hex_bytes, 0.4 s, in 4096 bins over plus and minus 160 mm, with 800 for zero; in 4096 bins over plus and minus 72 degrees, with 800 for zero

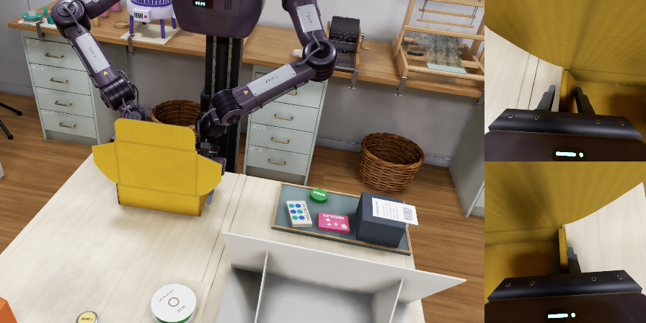R -276 780 934, -8 86 -51, -99 -1 14, 9. L -59 767 902, -7 85 -53, -99 0 13, 39. Base. Camera 804, 4 57 82, 100 -8 0

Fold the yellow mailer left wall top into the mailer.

800800800800800800EE97FB7E982D800800800EDA800800800
